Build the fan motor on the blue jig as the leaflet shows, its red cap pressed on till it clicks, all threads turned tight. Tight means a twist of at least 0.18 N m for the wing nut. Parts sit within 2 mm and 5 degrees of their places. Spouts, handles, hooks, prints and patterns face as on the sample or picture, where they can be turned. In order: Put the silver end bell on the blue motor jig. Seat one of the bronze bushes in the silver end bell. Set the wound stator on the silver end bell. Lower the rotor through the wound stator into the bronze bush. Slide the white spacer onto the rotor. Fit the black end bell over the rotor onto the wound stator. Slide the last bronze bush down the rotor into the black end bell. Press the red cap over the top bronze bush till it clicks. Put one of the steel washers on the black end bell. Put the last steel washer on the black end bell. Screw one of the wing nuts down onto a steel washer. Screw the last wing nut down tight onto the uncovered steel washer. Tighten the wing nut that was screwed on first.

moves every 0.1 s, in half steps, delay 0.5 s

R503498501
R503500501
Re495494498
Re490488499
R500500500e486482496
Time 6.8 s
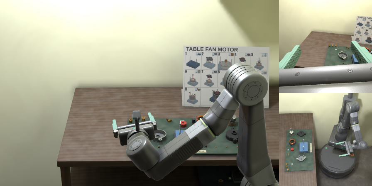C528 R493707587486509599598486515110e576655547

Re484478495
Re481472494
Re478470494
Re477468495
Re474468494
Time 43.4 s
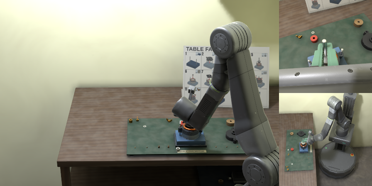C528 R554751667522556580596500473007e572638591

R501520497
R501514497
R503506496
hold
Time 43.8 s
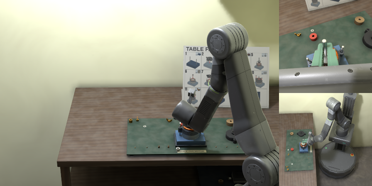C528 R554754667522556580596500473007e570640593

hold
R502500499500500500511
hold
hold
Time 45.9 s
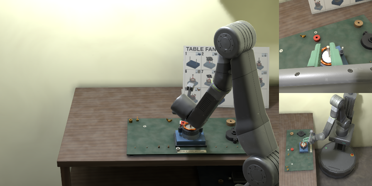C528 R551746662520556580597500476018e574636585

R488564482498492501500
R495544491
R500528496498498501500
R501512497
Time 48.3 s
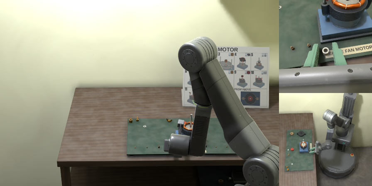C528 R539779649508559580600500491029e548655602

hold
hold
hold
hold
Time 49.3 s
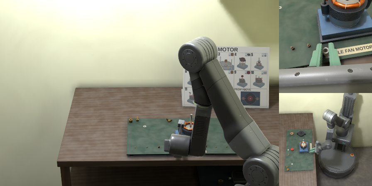C528 R539779649507559581600500491013e548655602

R532410537502512499500
R533416539500512500500
R532426537500512500500
R530438534502510499500
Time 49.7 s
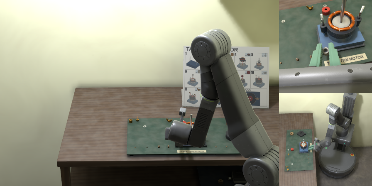C528 R542765652511559580599500487013e558646594

R524454528502506499500
R520472523502504499500
R510490515
R507502508
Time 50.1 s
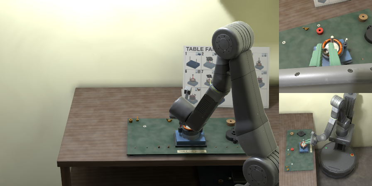C528 R549747661518559579598500478013e572636584

R501504502500500500500
hold
hold
hold
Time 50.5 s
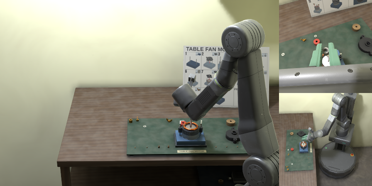C528 R554738667521559578596500474013e579633580

hold
R504514498
R504530498
R501532497
R501526497
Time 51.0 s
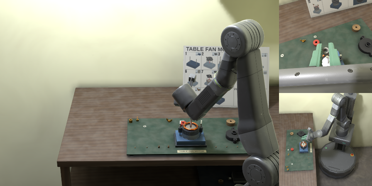C528 R554739668522559578596500473013e579633581

R501522497
R502524499
R502536499
R502548499
R499552498
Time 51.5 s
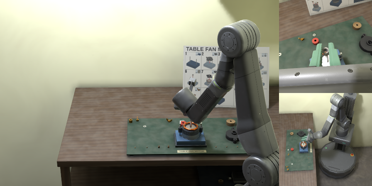C528 R554744667522559578596500474013e576635584

R501550497
R501536497
R502522499
hold
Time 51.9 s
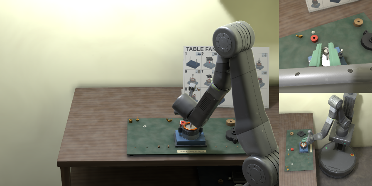C528 R554750667522559578596500473013e573637589

hold
R501500497
hold
R501500497500500500510
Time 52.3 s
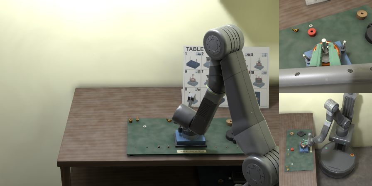C528 R554760667522559578596500473013e568643598

R501500497498500501509
hold
R501500497500500500500
hold
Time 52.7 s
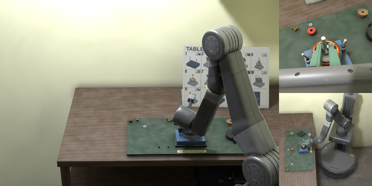C528 R554762667522558578596500473013e567643599

R500498500
R500494500
R502482499
R501464497
R501446497
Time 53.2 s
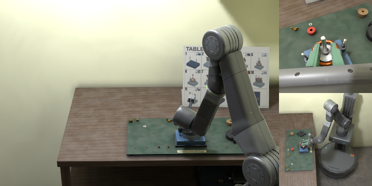C528 R554762667521559578596500473022e567643599

R501438497
R505442497
R512450500499504498507
R530466504496512493500
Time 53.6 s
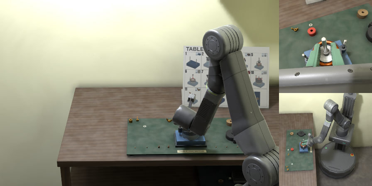C528 R554760668521559578596500473022e568643598

R549484505492520489523
R566502507481530486500
R578514505471538484517
R582528500459542488500
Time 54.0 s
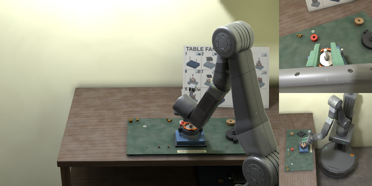C528 R554748667521559578596500474022e574637588

R581536499453540498517
R577540499451534511500
R572544499452528521506
R567546502456520533500
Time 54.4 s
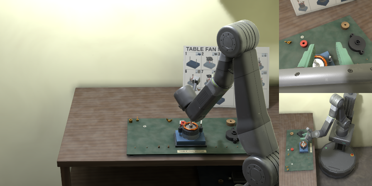C528 R562744669533561572593493463045e576635586

R561548503462514543500
R555546504472508552500
R546546505481502554500
R540544506493500545500
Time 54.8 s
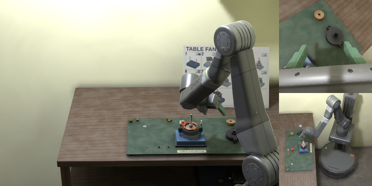C528 R581752669552579533578473443079e576638594

R532540505499498532500
R520532503501498518500
R509522500
R504510498501500502500
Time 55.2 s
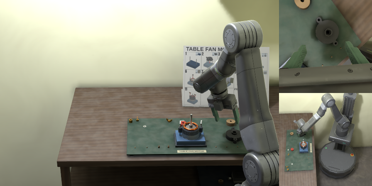C528 R595762671526597503579480442086e586641604

R501502497
hold
hold
hold
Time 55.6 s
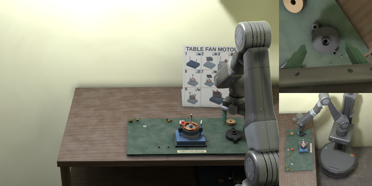C528 R602771672501600499582499443086e594643611

hold
R496500497
hold
hold
hold
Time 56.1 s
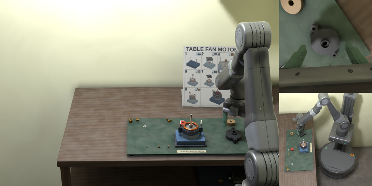C528 R602773672500600500582500443086e595644612

R502508499
R502520499
R501530497
R499532498
R499526498
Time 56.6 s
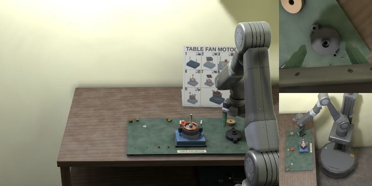C528 R602773672500600500582500443086e594644612

R499518498
hold
hold
R501498497
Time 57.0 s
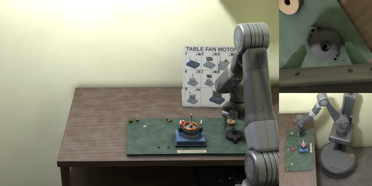C528 R602778672500600500582500443086e594646615

R501500497500500500460
R499500498500500500460
R499498498502500499460
R499498498502500499460
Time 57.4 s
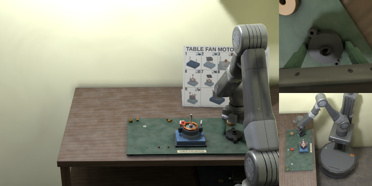C528 R602781672500600500582500443086e594648618

R501498497500500500490
R502498499500500500490
R502498499500500500490
R499498498
hold
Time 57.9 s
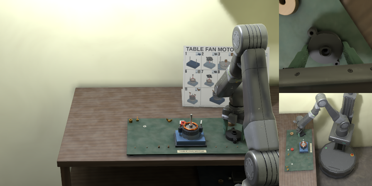C528 R602781672500600500582500443071e593648617

hold
hold
hold
hold
R496482497500502500500
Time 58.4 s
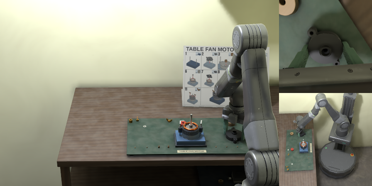C528 R602781672500600500582500443071e594648617

R491462496500506500500
R477442495500522500500
R462430493500540500500
R450428491500552500500
R444432490500558500500
R442438491500562500500
R440440490500562500500
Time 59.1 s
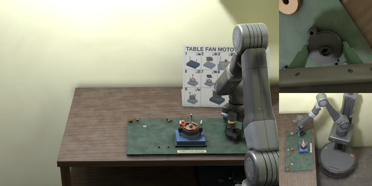C528 R601779672500600500581500442071e593646615

R435444490501562502500
R432446489501562502500
R430450488498562501500
R430452488498562501500
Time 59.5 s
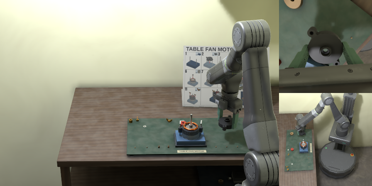C528 R591763671500600500555500416071e591640604

R430462488500560500500
R431470487501554502500
R439486488501544502500
R450500491500534500500
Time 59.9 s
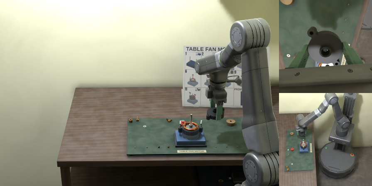C528 R577751669500600501511501401071e587636595

R465520494500522500500
R479534495500510500500
R491532496501504502500
R498522496
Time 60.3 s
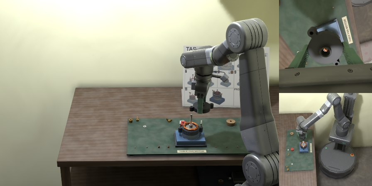C528 R562742666500600500468500405071e584635590

R503510496
hold
R501498497
hold
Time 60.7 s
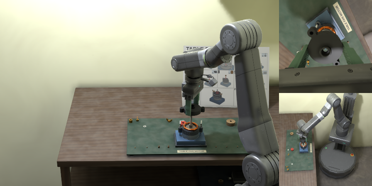C528 R554746665501600500451500413071e579637592

R499500498
R499506498
R500514500
R502516499
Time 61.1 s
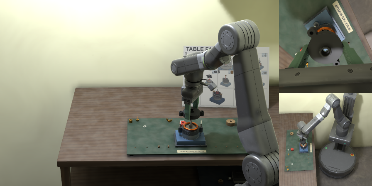C528 R553749665500600500451500413071e579637593

R501514497
R500514496
R501518497
R501518497
R501518497
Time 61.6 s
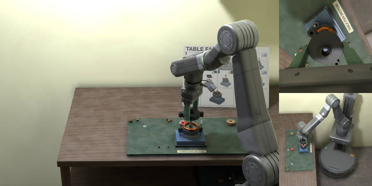C528 R553751665500600500451500413071e578638594

R501526497500500500500
R501536497
R501530497
R501518497
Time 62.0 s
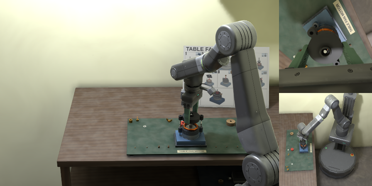C528 R553755665500600500451500413071e577639596

hold
hold
hold
R501500497500500500511
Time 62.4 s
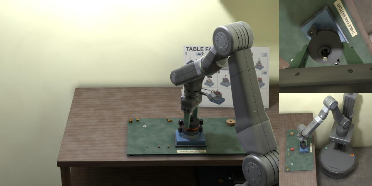C528 R553761665500600500451500413071e575641599

hold
hold
hold
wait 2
R501488497
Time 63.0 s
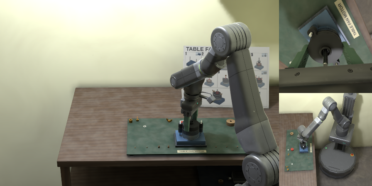C528 R553764665500600500451500413071e574642601

R501472497
R496460500
R490458503
R472466515500500500492
R447478532500498500500
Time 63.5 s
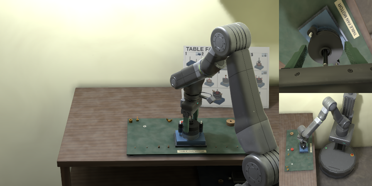C528 R553764665500600500451500413082e574642601

R427492545500498500478
R414504552500498500500
R409514554500496500485
R409520554
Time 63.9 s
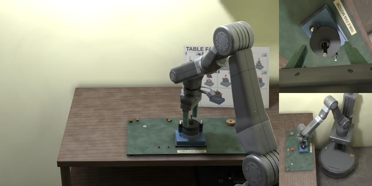C528 R553758666500600500451500413082e576640598

R411522554501498502487
R412524553501496502500
R412528553500496500497
R412532553500496500500
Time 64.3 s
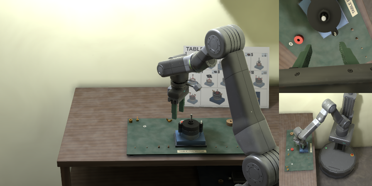C528 R538755675500600500452500412060e568646604

R414536552
R420538550503498501500
R428538544
R441538534501498502500
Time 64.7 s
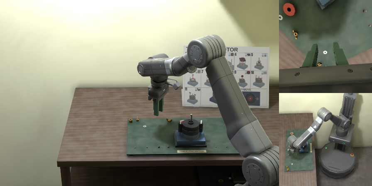C528 R518760687500600499454500411033e555659614

R461532524501498502500
R479524512
R492512502
hold
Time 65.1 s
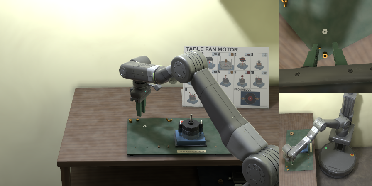C528 R501767697501600499456499410030e543678624

R502498499
hold
hold
hold
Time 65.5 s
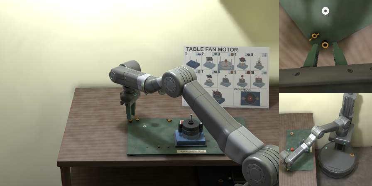C528 R489775705501600499457500410030e536693628

hold
R503496496
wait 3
R500506500
R500516500
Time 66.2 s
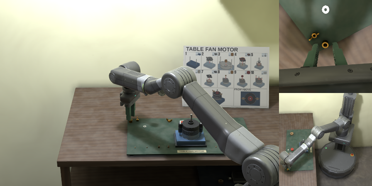C528 R489776705500600500457500410030e536694628

R500518500
R501514497
hold
hold
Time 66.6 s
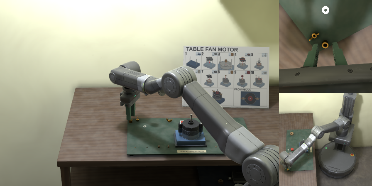C528 R489776705500600500457500410030e536693628

hold
R501498497501500502470
hold
hold
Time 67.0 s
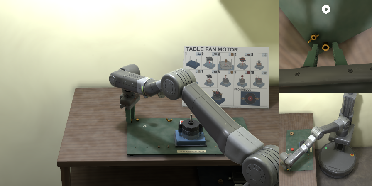C528 R489780705500600500457500410030e536695629

hold
hold
hold
hold
hold
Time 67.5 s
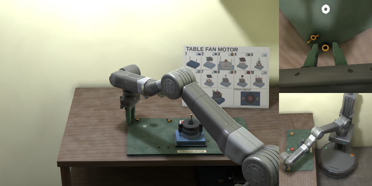C528 R489780705500600500457500410022e536695629

R506484494
R513470491
R532452480
R551444468500502500500
R566438457
R572440452499502498500
R575442450499504498500
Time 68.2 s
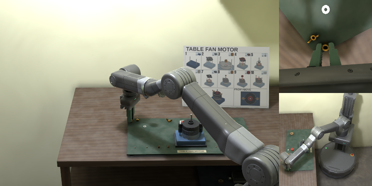C528 R489779705500600500457500410014e536694629

R578446451
R580448450500504500500
R580448450
R579450448499504498500
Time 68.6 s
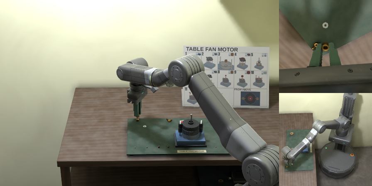C528 R499768699499600500456500410014e543677623

R579452448499504498500
R580454450499504498500
R581456449
R580462450500504500500
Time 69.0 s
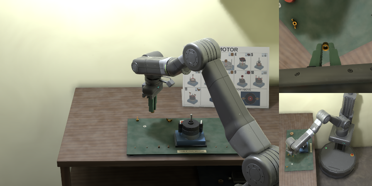C528 R514758690500600500455500411014e555659614

R575468450
R564476458
R550486466
R533498477
